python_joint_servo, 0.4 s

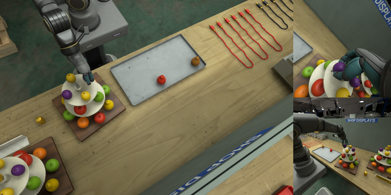R joints -63 -39 -73 123 -47 38 13, 431 -128 242, 0 -1 -100, 100 -1 0, 29, tips 13 18 104, 18 59 105, 4 59 106. Torso joints 579. Base. Camera 833 -153 909, -30 24 -92, 51 86 6
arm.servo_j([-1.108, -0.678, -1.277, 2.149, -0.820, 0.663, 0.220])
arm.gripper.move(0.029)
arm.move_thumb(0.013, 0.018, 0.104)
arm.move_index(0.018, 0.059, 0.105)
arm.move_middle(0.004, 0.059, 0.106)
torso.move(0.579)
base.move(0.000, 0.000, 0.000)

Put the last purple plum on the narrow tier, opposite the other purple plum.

arm.servo_j([-1.125, -0.634, -1.319, 2.181, -0.841, 0.617, 0.240])
arm.gripper.move(0.014)
arm.move_thumb(0.014, 0.029, 0.102)
arm.move_index(0.018, 0.051, 0.103)
arm.move_middle(0.004, 0.054, 0.104)
